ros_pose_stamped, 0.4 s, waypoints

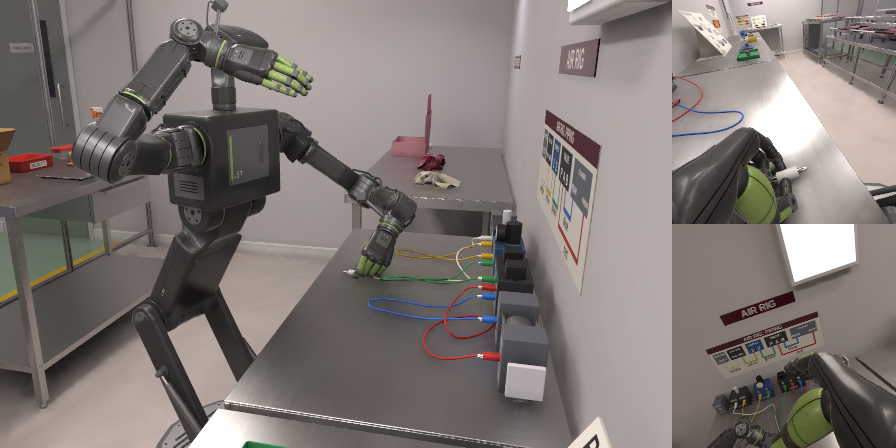R 335 -138 481, 21 80 -56, 98 -18 10, 96, tips 15 -12 123, 21 106 124, 4 106 125, -13 107 122, -28 104 102. L 414 24 -2, -44 -20 -87, -38 92 -1, 0, tips 18 -35 106, 18 -57 108, 7 -43 65, -9 -40 58, -21 -40 53. Base. Camera 1059 -1122 520, -50 82 -28, 85 52 0
right_pose: {position: {x: 0.3348, y: -0.1379, z: 0.4807}, orientation: {x: -0.664, y: -0.581, z: -0.390, w: 0.264}}
right_gripper: {position: 0.0960}
right_thumb: {thumb_x: 0.0150, thumb_y: -0.0120, thumb_z: 0.1231}
right_index: {index_x: 0.0211, index_y: 0.1057, index_z: 0.1242}
right_middle: {middle_x: 0.0040, middle_y: 0.1063, middle_z: 0.1253}
right_ring: {ring_x: -0.0125, ring_y: 0.1067, ring_z: 0.1216}
right_little: {little_x: -0.0281, little_y: 0.1044, little_z: 0.1022}
left_pose: {position: {x: 0.4140, y: 0.0237, z: -0.0019}, orientation: {x: 0.187, y: -0.950, z: 0.056, w: 0.244}}
left_gripper: {position: 0.0004}
left_thumb: {thumb_x: 0.0184, thumb_y: -0.0346, thumb_z: 0.1064}
left_index: {index_x: 0.0185, index_y: -0.0567, index_z: 0.1079}
left_middle: {middle_x: 0.0067, middle_y: -0.0433, middle_z: 0.0653}
left_ring: {ring_x: -0.0095, ring_y: -0.0398, ring_z: 0.0584}
left_little: {little_x: -0.0211, little_y: -0.0398, little_z: 0.0529}
base: {forward: 0.0000, left: 0.0000, turn_left: 0.000}

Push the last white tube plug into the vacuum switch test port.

right_pose: {position: {x: 0.3351, y: -0.1381, z: 0.4807}, orientation: {x: -0.664, y: -0.581, z: -0.389, w: 0.264}}
left_pose: {position: {x: 0.4212, y: 0.0527, z: 0.0336}, orientation: {x: 0.252, y: -0.935, z: 0.061, w: 0.241}}
left_gripper: {position: 0.0000}
left_thumb: {thumb_x: 0.0183, thumb_y: -0.0446, thumb_z: 0.1005}
left_index: {index_x: 0.0205, index_y: -0.0456, index_z: 0.1021}
left_middle: {middle_x: 0.0067, middle_y: -0.0443, middle_z: 0.0622}
left_ring: {ring_x: -0.0097, ring_y: -0.0415, ring_z: 0.0553}
left_little: {little_x: -0.0212, little_y: -0.0413, little_z: 0.0503}
base: {forward: 0.0000, left: -0.0001, turn_left: 0.000}
